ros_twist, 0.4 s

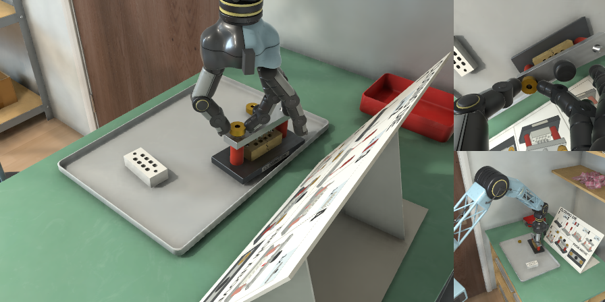R 795 -75 104, 0 -1 -100, 88 48 -1, 21, tips 0 -24 175, 30 95 176, 0 21 177, -30 97 175. Camera 968 -665 538, -24 74 -63, 95 31 0

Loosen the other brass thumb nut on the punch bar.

twist: {linear: {x: 0.000, y: 0.000, z: 0.016}, angular: {x: 0.00, y: -0.02, z: -1.34}}
gripper: {position: 0.024}
thumb: {thumb_x: 0.000, thumb_y: -0.011, thumb_z: 0.003}
index: {index_x: 0.000, index_y: 0.000, index_z: 0.000}
middle: {middle_x: 0.000, middle_y: 0.012, middle_z: 0.003}
ring: {ring_x: 0.000, ring_y: 0.002, ring_z: -0.001}
